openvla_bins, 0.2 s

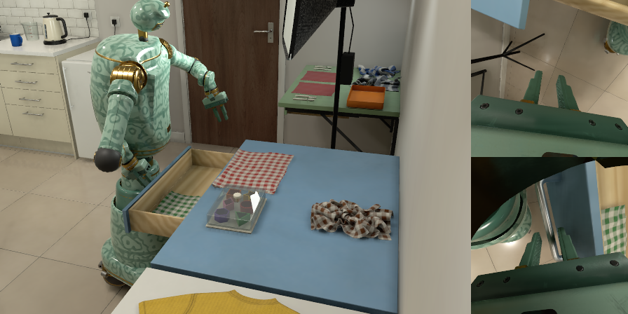R -367 121 1962, 52 72 46, 83 -31 -46, 30. L -62 -189 2225, 36 87 32, -91 25 34, 26. Base. Camera 1638, -2 -90 -43

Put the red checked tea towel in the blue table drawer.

124 121 122 135 124 130 69 130 128 125 127 123 128 73 128 128 128
